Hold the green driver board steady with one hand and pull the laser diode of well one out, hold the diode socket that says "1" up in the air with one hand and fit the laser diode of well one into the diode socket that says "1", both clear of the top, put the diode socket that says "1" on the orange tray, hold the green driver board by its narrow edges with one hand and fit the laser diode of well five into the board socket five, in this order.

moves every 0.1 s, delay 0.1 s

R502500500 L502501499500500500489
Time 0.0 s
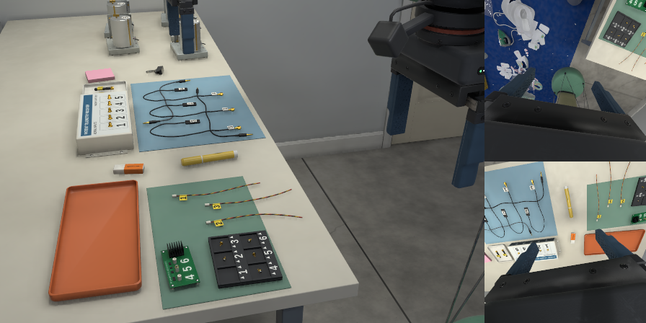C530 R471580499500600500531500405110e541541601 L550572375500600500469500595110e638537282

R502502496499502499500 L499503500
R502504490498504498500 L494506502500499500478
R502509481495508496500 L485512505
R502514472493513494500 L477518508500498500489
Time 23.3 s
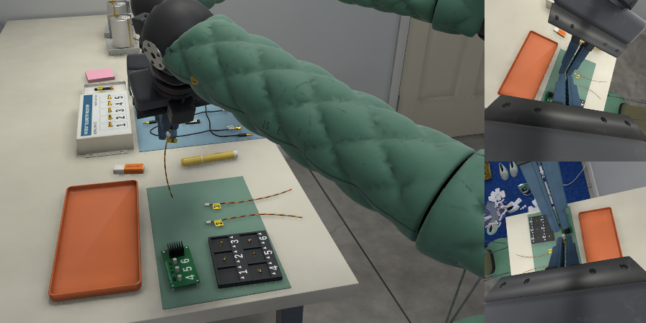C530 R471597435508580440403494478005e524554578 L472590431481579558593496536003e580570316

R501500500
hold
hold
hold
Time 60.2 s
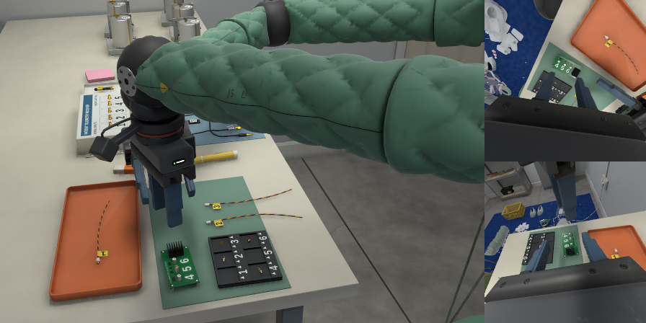C530 R471617423525547415404500471062e523589576 L473614407501600500447500585040e575544328

hold
L502500499
hold
hold
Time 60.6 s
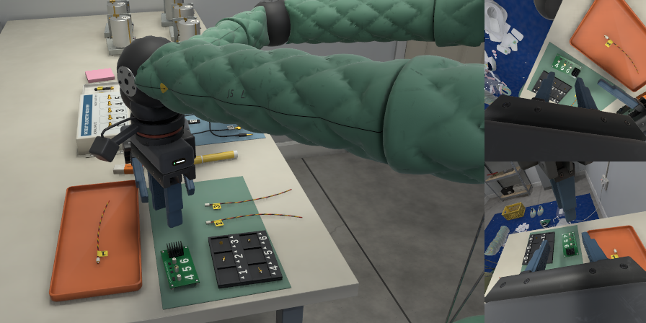C530 R471617423525547415404500471062e523589576 L473614407501600500447500585040e575544328

hold
hold
hold
hold
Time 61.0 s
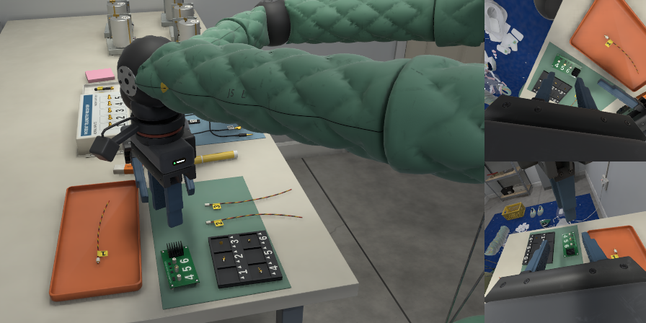C530 R471617423525547415404500471062e523589576 L473614407500600500447500585040e575544327

done
